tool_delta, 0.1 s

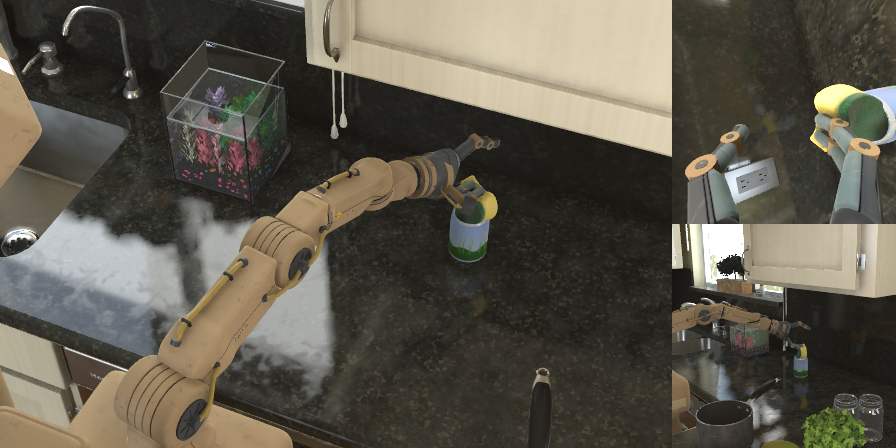R 201 1143 1245, 75 37 54, -30 93 -22, 67, tips 0 -44 122, 10 37 123, -10 38 123. Camera 2223, -1 71 70, 100 2 0

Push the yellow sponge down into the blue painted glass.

R500512506500500500510i500510499m500511499
